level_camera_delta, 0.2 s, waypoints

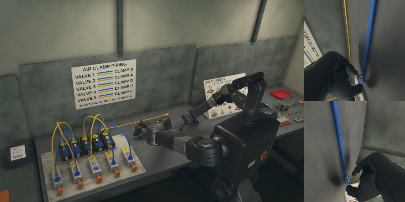R 384 1086 1563, 75 56 35, -42 -1 91, 13, tips 15 27 124, 15 67 126, 6 43 74, -10 40 66, -21 39 59. L -46 1086 1356, -74 56 -37, 45 1 -89, 13, tips 15 -28 125, 15 -67 125, 6 -44 74, -10 -40 66, -22 -40 59. Base. Camera 1110, 3 52 86, 100 -5 0

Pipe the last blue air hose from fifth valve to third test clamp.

R500515500500500500501t501500500i500500500m500500500r500500500l500500500 L500516499500500500499t500500499i499500500m500500500r500500499l500500500 B500500500
